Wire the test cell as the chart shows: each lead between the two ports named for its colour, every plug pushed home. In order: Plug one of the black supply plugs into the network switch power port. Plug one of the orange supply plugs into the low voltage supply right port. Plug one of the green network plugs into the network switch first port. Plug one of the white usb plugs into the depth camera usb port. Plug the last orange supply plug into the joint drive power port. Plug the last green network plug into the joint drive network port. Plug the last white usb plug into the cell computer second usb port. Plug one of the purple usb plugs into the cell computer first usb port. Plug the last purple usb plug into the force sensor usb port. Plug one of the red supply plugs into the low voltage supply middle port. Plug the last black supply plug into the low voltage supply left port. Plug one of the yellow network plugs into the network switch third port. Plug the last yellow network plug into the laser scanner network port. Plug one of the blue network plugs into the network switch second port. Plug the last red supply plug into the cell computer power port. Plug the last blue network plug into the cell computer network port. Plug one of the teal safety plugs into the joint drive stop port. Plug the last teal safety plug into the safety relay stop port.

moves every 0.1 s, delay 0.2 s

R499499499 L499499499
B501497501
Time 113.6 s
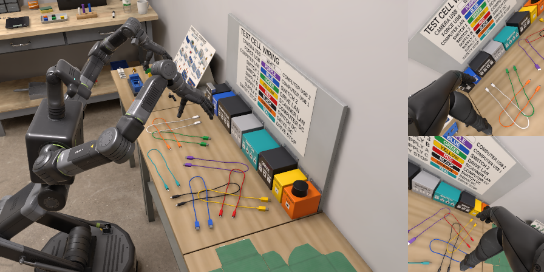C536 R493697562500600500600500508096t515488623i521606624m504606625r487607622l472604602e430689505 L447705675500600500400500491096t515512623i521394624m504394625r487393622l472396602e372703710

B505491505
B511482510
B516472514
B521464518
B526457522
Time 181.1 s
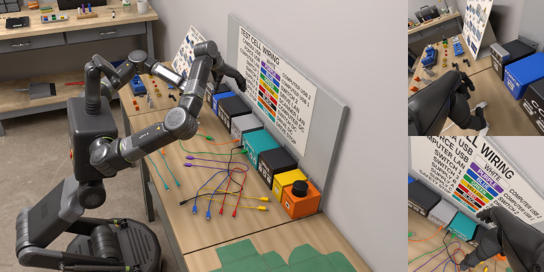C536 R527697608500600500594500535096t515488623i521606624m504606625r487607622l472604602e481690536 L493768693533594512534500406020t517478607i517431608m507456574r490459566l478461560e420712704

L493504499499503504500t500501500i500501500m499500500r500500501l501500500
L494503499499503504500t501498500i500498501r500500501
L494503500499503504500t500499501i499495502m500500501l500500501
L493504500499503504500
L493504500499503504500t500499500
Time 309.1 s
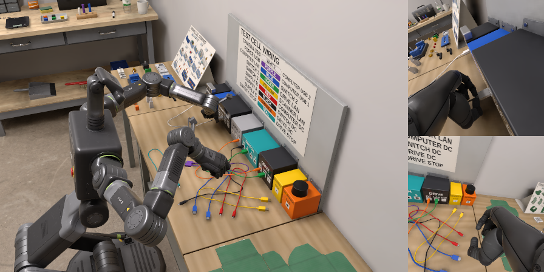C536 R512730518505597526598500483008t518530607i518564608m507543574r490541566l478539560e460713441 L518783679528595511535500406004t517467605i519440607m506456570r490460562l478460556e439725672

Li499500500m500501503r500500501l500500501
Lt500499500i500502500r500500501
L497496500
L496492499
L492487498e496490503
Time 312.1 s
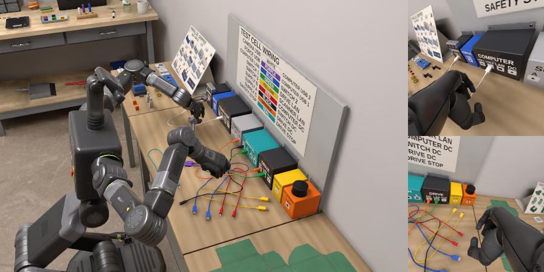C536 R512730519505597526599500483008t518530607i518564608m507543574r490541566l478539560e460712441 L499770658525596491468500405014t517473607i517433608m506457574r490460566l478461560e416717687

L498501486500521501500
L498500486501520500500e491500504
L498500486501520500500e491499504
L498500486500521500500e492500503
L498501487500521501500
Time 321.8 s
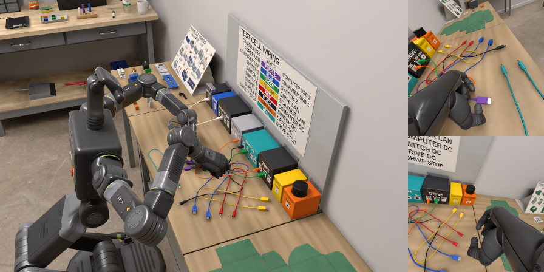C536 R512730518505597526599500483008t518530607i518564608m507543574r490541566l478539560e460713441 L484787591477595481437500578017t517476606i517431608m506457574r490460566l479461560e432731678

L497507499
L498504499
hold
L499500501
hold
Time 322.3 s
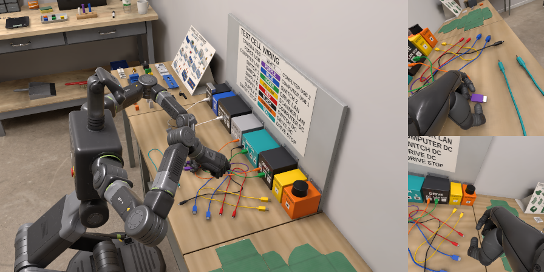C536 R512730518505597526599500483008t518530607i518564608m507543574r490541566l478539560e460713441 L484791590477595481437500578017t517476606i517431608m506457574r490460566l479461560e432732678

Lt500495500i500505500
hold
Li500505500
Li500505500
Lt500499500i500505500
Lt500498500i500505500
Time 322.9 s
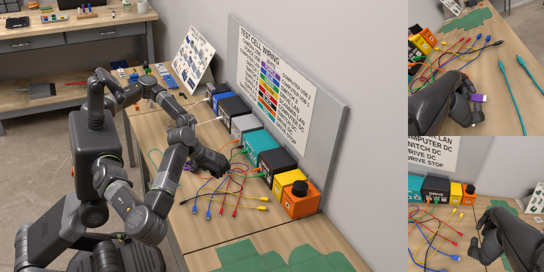C536 R512730518505597526599500483008t518530607i518564608m507543574r490541566l478539560e460713441 L484791590477595481437500578009t517471606i518436608m506457574r490460566l479461560e432732678

Lt500499500i500501500
Lt501492496i502509495m500500499r500500499l500500499
Lt502483492i503517490m500500497r500500497l500500497
Lt503478488i505521486l501500497
L499498500m500500497r500500497
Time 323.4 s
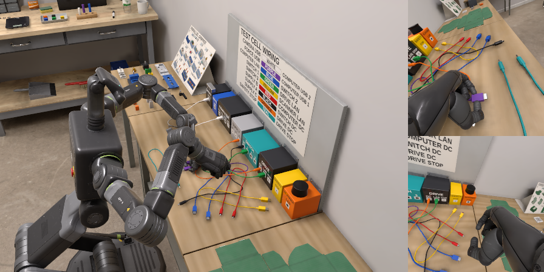C536 R512730518505597526599500483008t518530607i518564608m507543574r490541566l478539560e460713441 L484791590477595481437500578004t518468606i519441607m506457573r490460565l478461558e432732678

L499497500t502478487i502521486m500500497r500500497l501499498
L499493500m500500497l501500498
L499488500t502478486m500500497r500500497l500500498
L499481501i504521485m500500497r500500497l500500498
L499475501
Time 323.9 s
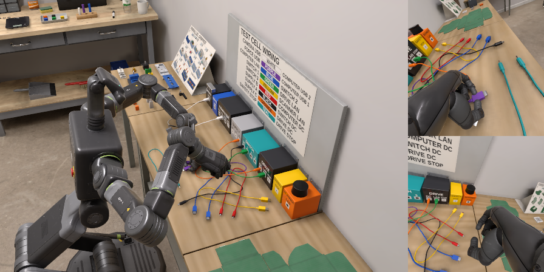C536 R512730518505597526599500483008t518530607i518564608m507543574r490541566l478539560e460713441 L484789590477596481438500578003t519467607i519441608m506456568r490460561l479460555e432731678

L499474501m500500497r500499498l500499498
L499478500
L498486500
Lm500499498r500499498l500499499
L499498501
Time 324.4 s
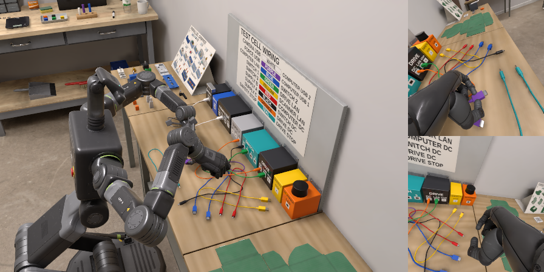C536 R512730518505597526599500483008t518530607i518564608m507543574r490541566l478539560e460713441 L484779590477596481437500578003t519467607i518441608m506456564r490459558l479459552e431727679

hold
Lt501478485r499498499
L499498501500499500500
L500497505500496499500e496493502
L501495510500492499500
L502493517500487499500
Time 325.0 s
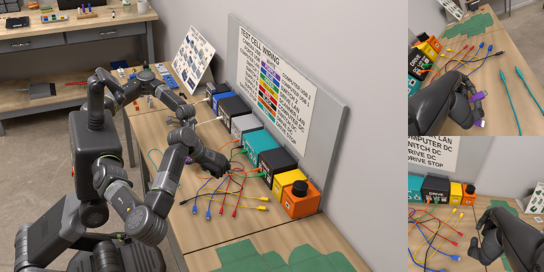C536 R512730518505597526599500483008t518530607i518564608m507543574r490541566l478539560e460713441 L484778591477596481436500577004t519467607i518441608m506455563r490457556l478458551e431726679

L502491522500483500500
L504490525500480500500
L504490526500479500500
L503490525500480499500
L503490525500480499500
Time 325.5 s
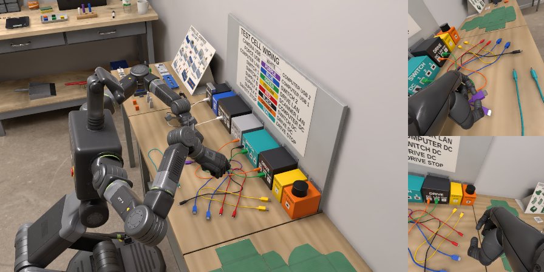C536 R512730519505597526599500483008t518530607i518564608m507543574r490541566l478539560e460713441 L486775601484596475417500555004t519467607i518441608m506455563r490457556l478458551e422720685

L504489525500479499500t500479485i505522484e481489508
L504490526500479500500e482489507
L504490525500479500500e484491506
L503490524500480499500e486493504
L503489524500480499500
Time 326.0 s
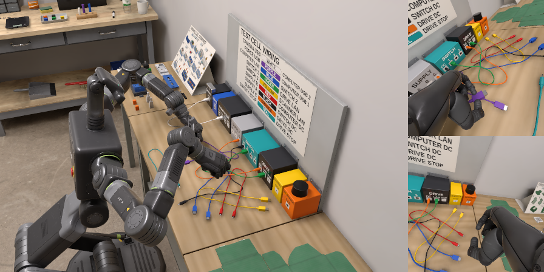C536 R512730519505597526599500483008t518530607i518564608m507543574r490541566l478539560e460713441 L489770613494596471403501523004t519467607i518441608m506455563r490457556l478458551e412716689

L503488525500480499500
L503490525500479500500
L504490525500479500500
L504490524500479499500
L504490524501480499500
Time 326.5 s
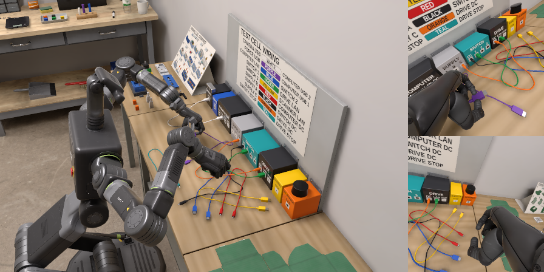C536 R512730519505597526599500483008t518530607i518564608m507543574r490541566l478539560e460712441 L491765625505596471401502488004t519467607i518441608m506455563r490457556l478458551e406714690

L504490524501480500500e497492498
L504491524500479500500
L504494524500479499500
L503499524501479499500
L504503524501480500500
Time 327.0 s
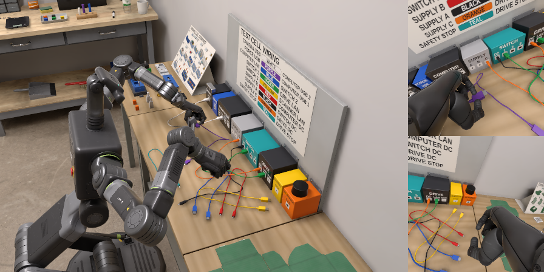C536 R512730519505597526599500483008t518530607i518564608m507543574r490541566l478539560e460712441 L494762637516595475411503454004t519467607i518441608m506455563r490457556l478458551e404712691

L504506524500480500500
L504507524500479500500
L504506524501479500500t499479485e509497497
L504505523501479500500e510496496
L504505523501480499500e509498496
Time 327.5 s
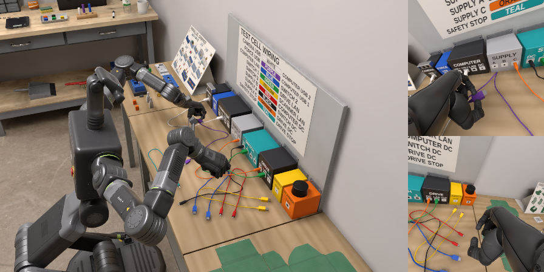C536 R512730519505597526599500483008t518530607i518564608m507543574r490541566l478539560e460712441 L497764650524596482433503426004t519467607i518441608m506455563r490457556l478458551e407712690

L504506524501479499500
L505505524501479500500
L504506523500479500500
L504506523500480500500
L504506523501480500500
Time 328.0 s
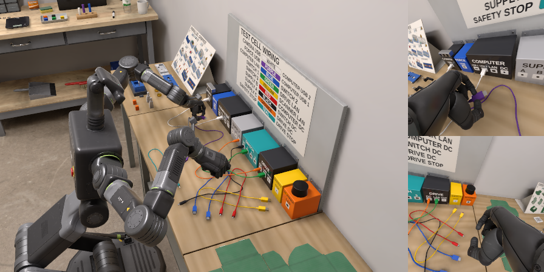C536 R512730519505597526599500483008t518530607i518564608m507543574r490541566l478539560e460713441 L499768662529596493462504407004t518467607i518441608m506455563r490457556l478458551e412712688

L505505524501479500500e516500492
L505506523501479500500e516501492
L504506524501479500500e515501492
L504506524501480500500
L505505524500480499500
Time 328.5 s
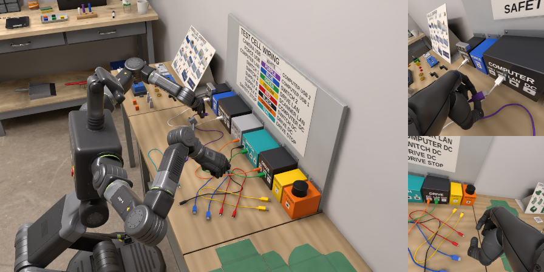C536 R512730519505597526599500483008t518530607i518564608m507543574r490541566l478539560e460713441 L502771674529596504497505400004t518467607i518441608m506455563r490457556l478458551e419713684

L506507522500481500500
L509508520501483500500
L513511516501489500500
L516514513500494499500
L515513509
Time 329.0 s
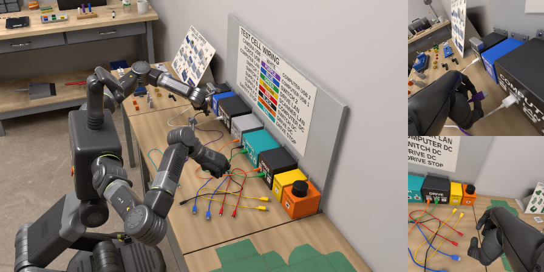C536 R512730519505597526598500483008t518530607i518564608m507543574r490541566l478539560e460712441 L506775684527596513526505404004t518467607i518441608m506455563r490457556l478458551e427717680

L512510506
L506504503
hold
L499499500
hold
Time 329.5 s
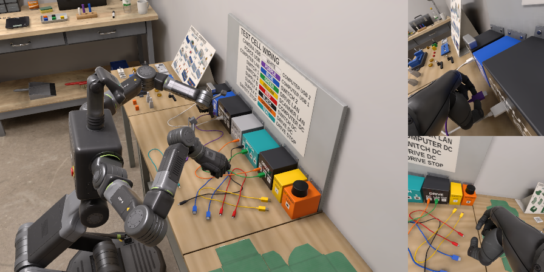C536 R512730519505597526599500483008t518530607i518564608m507543574r490541566l478539560e460712441 L512780687527595513528505404004t518467607i518441608m506455563r490457556l478458551e431720678

Lt499479485i505522483
hold
hold
L502500501500499501500
L504501502500498502500e510498492
L508502502500497502500
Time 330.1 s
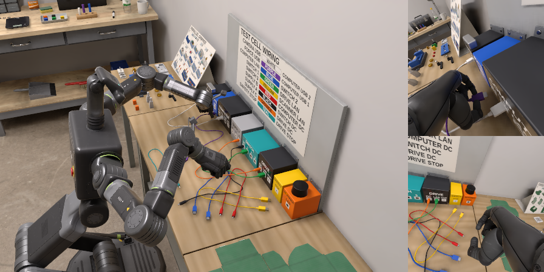C536 R512730519505597526599500483008t518530607i518564608m507543574r490541566l478539560e460712441 L512780687527595513528505404004t516467607i519441609m506455563r490457556l478458551e432720677

L510501503500496502500
L509500503500496502500
L506500502500497501500
L503499501500497500500
L502498500
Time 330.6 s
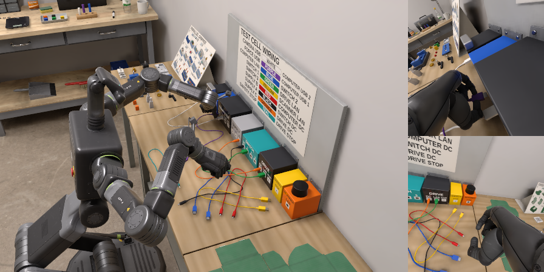C536 R512730519505597526599500483008t518530607i518564608m507543574r490541566l478539560e460713441 L516781688522596514533506406004t516467607i519441609m506455563r490457556l478458551e438721672

L502498500
L502498500500499499500
hold
hold
L502499500
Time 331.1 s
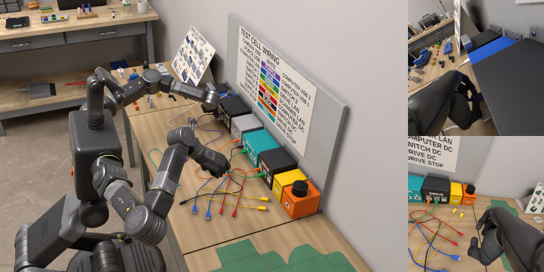C536 R512730519505597526599500483008t518530607i518564608m507543574r490541566l478539560e460713441 L517781688522596515536506407003t514466607i519440609m506455563r490457556l478458551e439721671

L504499501500500500500
L506499501
L508499501500499500500t505480487
L508499501
L508499501
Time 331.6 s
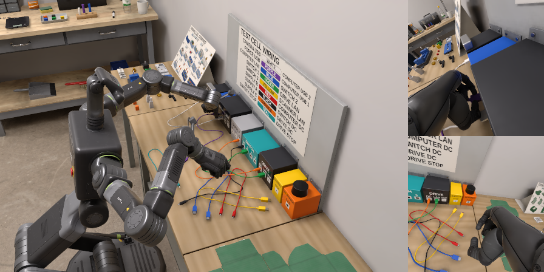C536 R512730519505597526599500483008t518530607i518564608m507543574r490541566l478539560e460713441 L517781689522596515537506407003t511466606i518440609m506455563r490457556l478458551e440722670

L507499502
hold
L505500502
L504500502
Lt510481488
